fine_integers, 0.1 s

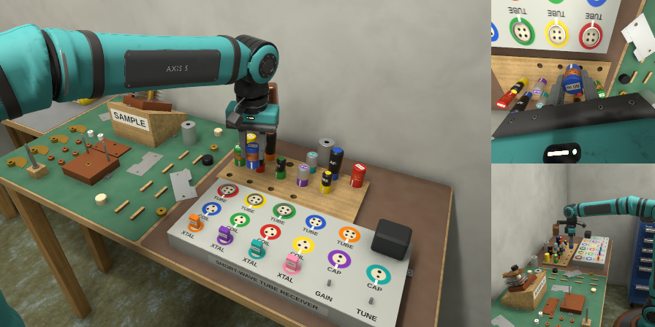R 666 -17 131, 1 0 -100, -55 83 0, 31. Camera 187 -498 598, 55 58 -59, 72 -69 -1
66639,-1747,13059,-9038,29995,-33,3056

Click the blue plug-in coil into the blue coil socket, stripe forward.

59158,-2019,12562,-6792,30590,-39,0
